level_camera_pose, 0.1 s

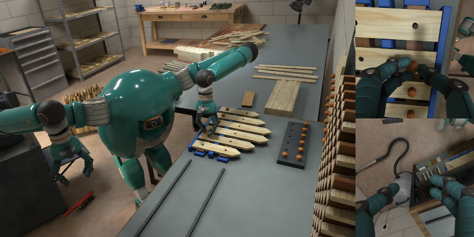R -378 547 624, 0 100 0, 77 0 64, 48, tips 0 -33 145, 12 32 147, -12 32 146. L 73 617 938, 1 100 -8, -88 5 47, 6, tips 0 12 145, 12 -14 147, -12 -9 146. Base. Camera 691, -5 50 86, 100 9 0
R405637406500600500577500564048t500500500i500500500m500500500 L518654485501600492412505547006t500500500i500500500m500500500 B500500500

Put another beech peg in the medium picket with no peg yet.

Ri500499500 L518657485501600492412505547000t500494498i500506498m500503499
